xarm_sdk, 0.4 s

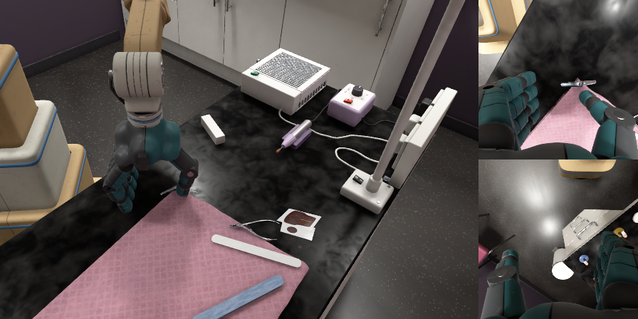R 661 -241 967, 0 0 -100, 0 100 0, 156, tips 0 -96 181, 43 93 184, 14 93 184, -14 93 184, -43 93 184. L 355 454 793, 0 0 -100, 8 100 0, 84, tips 0 56 180, 43 -53 184, 14 -53 184, -14 -53 184, -43 -53 184. Camera 896 525 1389, -71 13 -69, 13 99 6
right.set_servo_cartesian([661.3, -241.5, 967.1, -179.8, -0.1, -179.9])
right.set_gripper_position(850)
right.move_thumb(0.0, -95.8, 180.6)
right.move_index(42.7, 92.8, 183.7)
right.move_middle(14.2, 92.8, 183.7)
right.move_ring(-14.2, 92.8, 183.7)
right.move_little(-42.7, 92.8, 183.7)
left.set_servo_cartesian([355.5, 453.9, 792.5, 180.0, 0.2, 175.5])
left.set_gripper_position(455)
left.move_thumb(0.0, 56.2, 180.3)
left.move_index(42.7, -53.3, 183.5)
left.move_middle(14.2, -53.3, 183.5)
left.move_ring(-14.2, -53.3, 183.5)
left.move_little(-42.7, -53.3, 183.5)

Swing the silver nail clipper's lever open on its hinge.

right.set_servo_cartesian([661.0, -240.8, 967.3, -179.9, -0.1, -179.9])
left.set_servo_cartesian([349.1, 448.4, 788.9, 181.0, 0.1, 175.5])
left.set_gripper_position(460)
left.move_thumb(0.0, 56.8, 180.3)
left.move_index(42.7, -53.7, 183.5)
left.move_middle(14.2, -53.7, 183.5)
left.move_ring(-14.2, -53.7, 183.5)
left.move_little(-42.7, -53.7, 183.5)
